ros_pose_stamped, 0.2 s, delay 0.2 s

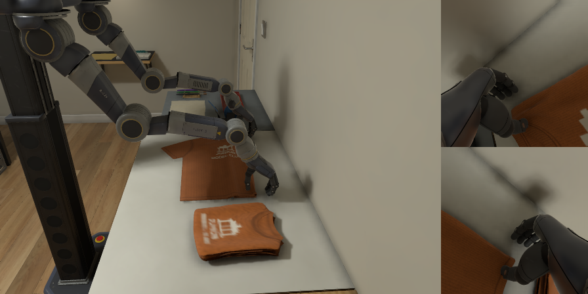R 651 -193 29, -14 0 -99, 99 0 -14, 52, tips 15 14 124, 21 80 125, 4 80 126, -13 80 122, -27 82 110. L 652 228 29, -14 0 -99, -99 0 14, 51, tips 14 -14 124, 21 -80 126, 4 -81 125, -13 -81 121, -28 -83 110. Base. Camera 462 -1072 661, 6 88 -47, 100 -7 0
right_pose: {position: {x: 0.6505, y: -0.1929, z: 0.0290}, orientation: {x: -0.706, y: -0.705, z: 0.049, w: 0.050}}
right_gripper: {position: 0.0515}
right_thumb: {thumb_x: 0.0149, thumb_y: 0.0137, thumb_z: 0.1245}
right_index: {index_x: 0.0208, index_y: 0.0802, index_z: 0.1254}
right_middle: {middle_x: 0.0039, middle_y: 0.0802, middle_z: 0.1256}
right_ring: {ring_x: -0.0126, ring_y: 0.0803, ring_z: 0.1217}
right_little: {little_x: -0.0275, little_y: 0.0825, little_z: 0.1095}
left_pose: {position: {x: 0.6524, y: 0.2280, z: 0.0287}, orientation: {x: 0.704, y: -0.706, z: -0.050, w: 0.047}}
left_gripper: {position: 0.0514}
left_thumb: {thumb_x: 0.0145, thumb_y: -0.0139, thumb_z: 0.1245}
left_index: {index_x: 0.0211, index_y: -0.0800, index_z: 0.1255}
left_middle: {middle_x: 0.0038, middle_y: -0.0805, middle_z: 0.1255}
left_ring: {ring_x: -0.0127, ring_y: -0.0809, ring_z: 0.1214}
left_little: {little_x: -0.0278, little_y: -0.0828, little_z: 0.1096}
base: {forward: 0.0000, left: 0.0000, turn_left: 0.000}

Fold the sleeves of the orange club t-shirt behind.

right_pose: {position: {x: 0.6535, y: -0.1924, z: 0.0500}, orientation: {x: -0.707, y: -0.706, z: 0.028, w: 0.026}}
right_gripper: {position: 0.0522}
right_thumb: {thumb_x: 0.0150, thumb_y: 0.0130, thumb_z: 0.1245}
right_index: {index_x: 0.0207, index_y: 0.0804, index_z: 0.1254}
right_middle: {middle_x: 0.0039, middle_y: 0.0803, middle_z: 0.1256}
right_ring: {ring_x: -0.0126, ring_y: 0.0806, ring_z: 0.1217}
left_pose: {position: {x: 0.6557, y: 0.2274, z: 0.0493}, orientation: {x: 0.705, y: -0.708, z: -0.026, w: 0.026}}
left_gripper: {position: 0.0520}
left_thumb: {thumb_x: 0.0146, thumb_y: -0.0135, thumb_z: 0.1244}
left_index: {index_x: 0.0210, index_y: -0.0807, index_z: 0.1255}
left_middle: {middle_x: 0.0039, middle_y: -0.0807, middle_z: 0.1255}
left_ring: {ring_x: -0.0126, ring_y: -0.0811, ring_z: 0.1215}
left_little: {little_x: -0.0273, little_y: -0.0824, little_z: 0.1095}
